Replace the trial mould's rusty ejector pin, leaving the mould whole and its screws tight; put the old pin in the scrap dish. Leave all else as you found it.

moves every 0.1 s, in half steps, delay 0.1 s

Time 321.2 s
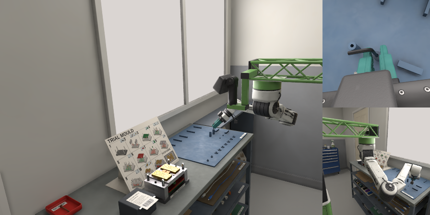C515 R588659691430571508511500599011e699631637

hold
hold
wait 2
R501474501
R501450501
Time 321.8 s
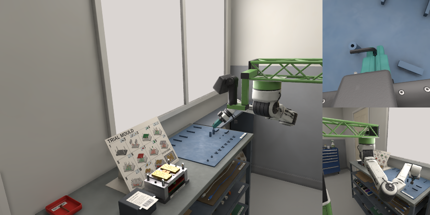C515 R587659690430571508511500599005e699631637

R503442503500502497500
R506450505498504490500
R513466512496510475500
R520484519492514459500e482410554
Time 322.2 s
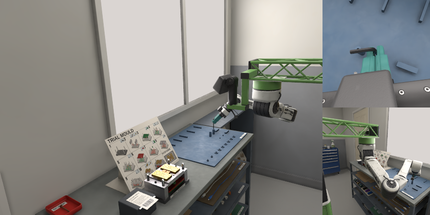C515 R588649690432573507512501599005e699625641

R522494518489516454500e468402560
R523496519489518451500e459404558
R525498518489520451500e449412554
R525502518487518449500e442420550
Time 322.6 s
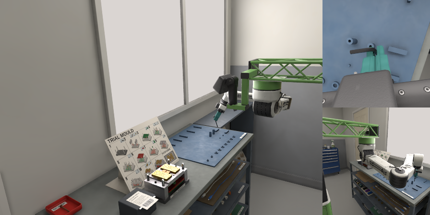C515 R593647695459591508524502597005e693606653

R523508516486518451500e432430549
R522512515483516451500
R523516513481516452500
R523520511479516453500
